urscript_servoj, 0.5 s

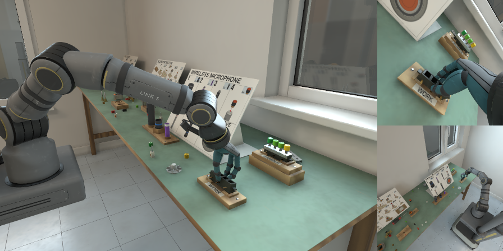R joints 66 48 34 71 -6 45 -41, 491 -342 43, -15 1 -99, 99 -2 -15, 14, tips 13 25 105, 18 51 106, 3 52 105. Torso joints 433. Base. Camera 129 -768 379, 49 81 -33, 86 -52 -1
servoj([1.1432, 0.8334, 0.5856, 1.2413, -0.1076, 0.7885, -0.7186])
rq_move(212)
set_thumb([0.013, 0.025, 0.105])
set_index([0.018, 0.051, 0.106])
set_middle([0.003, 0.052, 0.105])
set_torso([0.433])
set_base([0.000, 0.000, 0.0000])

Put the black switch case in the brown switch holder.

servoj([1.3251, 0.8136, 0.7193, 1.4265, -0.0035, 0.5856, -0.8764])
rq_move(255)
set_thumb([0.015, 0.045, 0.098])
set_index([0.017, 0.038, 0.102])
set_middle([0.004, 0.045, 0.102])
set_base([0.000, 0.000, 0.0002])
